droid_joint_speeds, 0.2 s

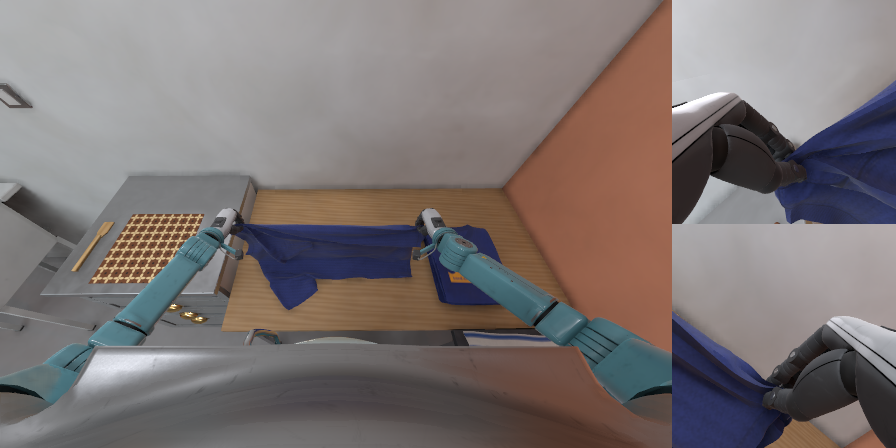R joints 16 38 -44 82 -27 -29 78, 517 -284 1071, 43 0 -90, 90 0 43, 0, tips 15 36 125, 22 51 126, 5 50 127. L joints 7 30 -20 79 -4 -18 39, 518 328 1070, 43 0 -90, -90 0 -43, 0, tips 18 -37 125, 21 -53 126, 6 -51 125. Torso joints 649. Base. Head 0 55. Camera 83 0 1695, 57 0 -82, 0 -100 0

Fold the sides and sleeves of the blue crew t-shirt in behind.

[0.03, 0.08, -0.05, 0.13, 0.11, -0.09, -0.04, 1.00, 0.000, 0.000, 0.000, 0.000, 0.000, 0.000, 0.000, 0.000, 0.000, -0.02, 0.06, 0.00, 0.13, 0.06, -0.10, -0.01, 1.00, 0.000, 0.000, 0.000, 0.000, 0.000, 0.000, 0.000, 0.000, 0.000, -0.030, 0.000, 0.000, 0.00, 0.00, 0.00]
